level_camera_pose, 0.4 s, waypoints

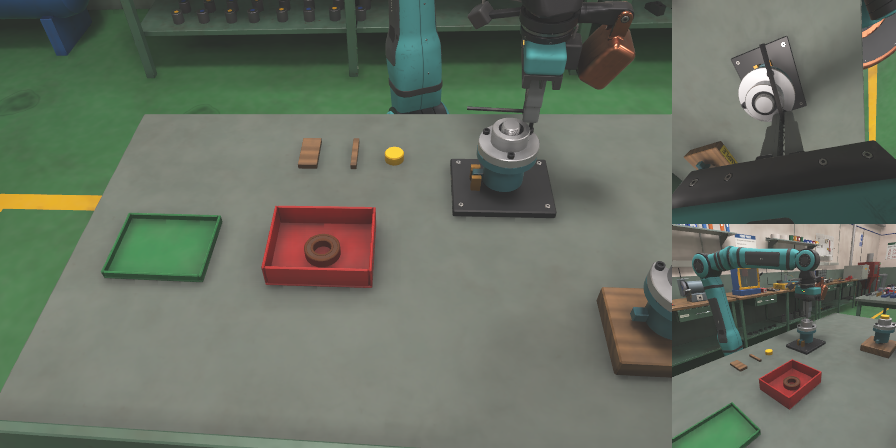R 238 523 692, 1 100 0, 20 0 98, 4. Camera 662, -5 73 68, 100 7 0
R559631423501600500520500598004

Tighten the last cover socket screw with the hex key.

R560631424500600499594500534000
